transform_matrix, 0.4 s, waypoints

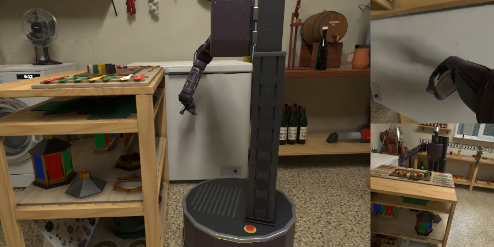R 331 -435 546, -50 -49 -72, 70 -71 0, 0, tips 14 33 90, 16 42 91, 6 37 57, -8 35 51, -18 34 46. Base. Camera -140 1135 944, 31 -91 -27, -95 -32 -2
matrix: 0.514 0.700 -0.495 0.331 0.499 -0.714 -0.491 -0.435 -0.697 0.005 -0.717 0.546; gripper: 0.000; thumb: 0.014 0.033 0.090; index: 0.016 0.042 0.091; middle: 0.006 0.037 0.057; ring: -0.008 0.035 0.051; little: -0.018 0.034 0.046
base: 0.000 0.000 0.000

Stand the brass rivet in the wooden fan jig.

matrix: 0.514 0.700 -0.496 0.331 0.499 -0.714 -0.491 -0.436 -0.698 0.005 -0.716 0.444; thumb: 0.015 0.035 0.089; index: 0.016 0.041 0.090; little: -0.017 0.034 0.046
